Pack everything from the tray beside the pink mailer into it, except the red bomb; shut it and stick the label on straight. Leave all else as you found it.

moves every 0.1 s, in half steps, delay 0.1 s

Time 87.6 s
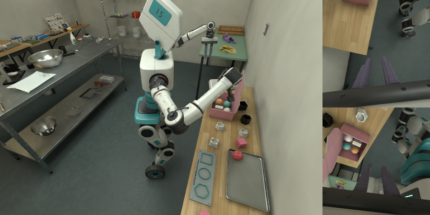C541 R569636439500576564400500499030e510618364 L601653596500598479400500500030e536622623

R498500496 L500498496 B500500453
L502498495 B500500442
B500500436
R500500500500502500500 B500500436
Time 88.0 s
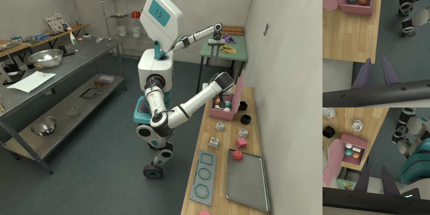C541 R560636427508576564401500513030e492618361 L613653579497598479401500513030e552622614

B500500440
B500500450
B500500464
L500500503 B500500481
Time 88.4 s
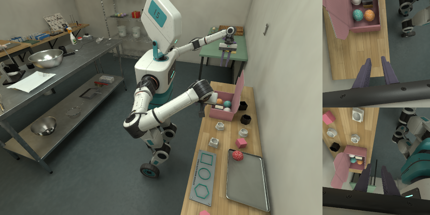C541 R546636413520576561405500531030e466619361 L625653553493598481405500531030e572622598

hold
R503500503500498500500 L500500506
R501500501 L500502503
hold
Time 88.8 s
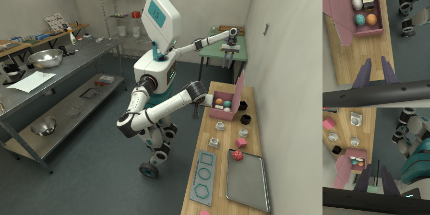C541 R543636411522576561406500534030e462618362 L627653549493598481406500534030e575622595

hold
hold
hold
E509502
E532508
